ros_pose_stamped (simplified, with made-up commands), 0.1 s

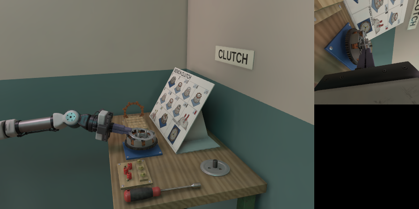R 725 87 79, 76 -61 -22, 17 -14 98, 1. Base. Camera 345 -682 464, 53 79 -31, 82 -57 -2
pose: {position: {x: 0.7252, y: 0.0869, z: 0.0789}, orientation: {x: 0.705, y: 0.336, z: 0.273, w: 0.562}}
gripper: {position: 0.0011}
base: {forward: 0.0000, left: 0.0000, turn_left: 0.000}

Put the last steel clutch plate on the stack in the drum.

pose: {position: {x: 0.7256, y: 0.0870, z: 0.0774}, orientation: {x: 0.703, y: 0.335, z: 0.275, w: 0.564}}
gripper: {position: 0.0121}
base: {forward: 0.0001, left: 0.0002, turn_left: 0.000}
